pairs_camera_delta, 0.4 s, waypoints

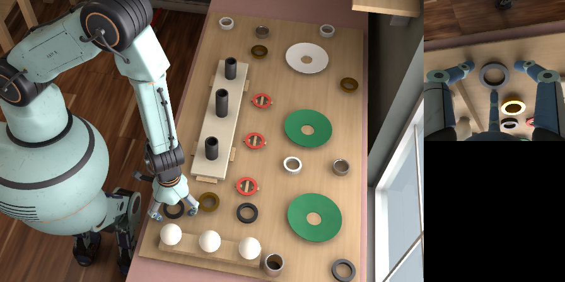R -104 178 1303, 1 59 81, 75 -54 38, 80, tips 0 -48 147, 41 24 147, -41 24 147. Base. Camera 1187, -1 -59 -81

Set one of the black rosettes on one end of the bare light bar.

position x=+0 y=-1 z=-1 grip=-27 thumb thumb_x=+0 thumb_y=+15 thumb_z=+0 index index_x=-12 index_y=-7 index_z=+0 middle middle_x=+13 middle_y=-7 middle_z=+0 | base forward=+0 left=+0 turn_left=+0.0
